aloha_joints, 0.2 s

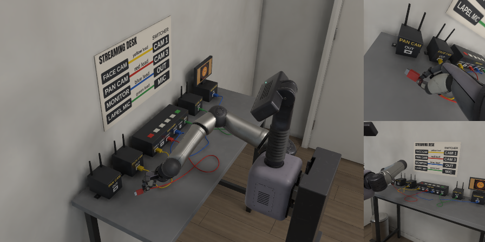R joints 111 1 69 93 -109 -76 138, 503 149 63, 15 31 -94, 83 -56 -6, 0, tips 18 42 101, 17 56 106, 4 34 54, -8 32 49. Torso joints 758. Base. Camera -186 1049 1164, 42 -72 -56, -86 -51 0
[1.935, 0.012, 1.204, 1.617, -1.897, -1.318, 2.403, 0.00, 0.018, 0.042, 0.101, 0.017, 0.056, 0.106, 0.004, 0.034, 0.054, -0.008, 0.032, 0.049, 0.758, 0.000, 0.000, 0.000]

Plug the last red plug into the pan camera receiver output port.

[1.878, 0.002, 1.277, 1.454, -1.738, -1.356, 2.397, 0.00, 0.019, 0.047, 0.099, 0.017, 0.051, 0.105, 0.004, 0.033, 0.054, -0.008, 0.032, 0.049, 0.758, 0.000, 0.000, 0.000]
